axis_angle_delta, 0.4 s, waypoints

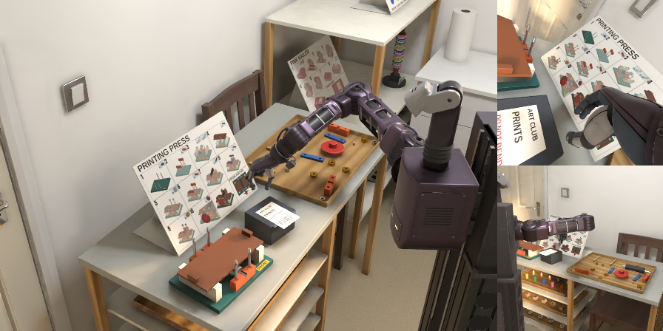R 479 -281 123, 4 2 -100, 100 -8 4, 30, tips 13 18 104, 20 60 105, 5 60 105, -9 34 56, -18 33 50. Base. Camera 459 1166 1153, 3 -84 -55, -100 -4 0

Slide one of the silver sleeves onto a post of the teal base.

position: -5.6 -15.1 -2.5; rotation: -0.06 0.06 1.00 16.7; gripper: 2.9; thumb: 0.0 0.1 0.0; middle: 0.0 -0.1 0.0; ring: 0.0 0.0 0.0; little: 0.0 0.0 0.0
base: 0.0 0.0 0.0
